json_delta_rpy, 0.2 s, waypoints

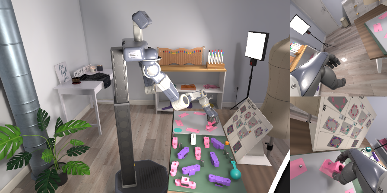R 555 -121 66, 0 -1 -100, 48 -88 0, 31, tips 15 23 124, 24 69 125, 6 69 125, -10 42 56, -22 41 51. L 303 471 212, 0 0 -100, -100 -8 0, 49, tips 15 -15 124, 21 -79 125, 4 -79 125, -12 -79 122, -28 -81 109. Base. Camera -83 -1365 849, 10 92 -38, 99 -12 -4

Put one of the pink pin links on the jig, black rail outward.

{"right": {"position": {"x": 0.3, "y": 0.1, "z": -3.3}, "rotation": {"roll": 0.2, "pitch": -0.2, "yaw": -0.2}, "grip": 0.17, "thumb": {"thumb_x": 2.7, "thumb_y": 27.1, "thumb_z": -8.1}, "index": {"index_x": -2.3, "index_y": -14.6, "index_z": -3.7}, "middle": {"middle_x": -0.4, "middle_y": -13.4, "middle_z": -4.8}, "ring": {"ring_x": -0.1, "ring_y": 0.3, "ring_z": -0.1}, "little": {"little_x": 0.4, "little_y": 0.0, "little_z": -0.1}}, "left": {"position": {"x": -0.2, "y": -0.2, "z": 0.1}, "rotation": {"roll": 0.0, "pitch": 0.0, "yaw": -0.1}, "thumb": {"thumb_x": 0.2, "thumb_y": 0.5, "thumb_z": -0.2}, "index": {"index_x": 0.0, "index_y": -0.3, "index_z": 0.1}, "middle": {"middle_x": 0.0, "middle_y": 0.5, "middle_z": 0.1}, "ring": {"ring_x": 0.0, "ring_y": 0.2, "ring_z": 0.0}, "little": {"little_x": 0.1, "little_y": 0.1, "little_z": 0.0}}}
